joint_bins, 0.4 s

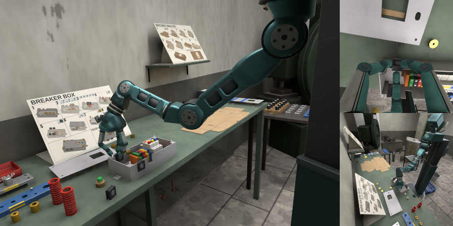R joints -40 43 72 29 -85 138, 470 401 67, -1 1 -100, -4 -100 -1, 24, tips 0 -20 152, 16 9 151, -19 11 151. Torso joints 674. Base. Camera -351 553 433, 87 -42 -27, -44 -89 -6

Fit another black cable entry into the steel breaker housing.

111 129 159 125 99 146 59 128 125 129 131 130 129 125 129 129 128 128 128 128
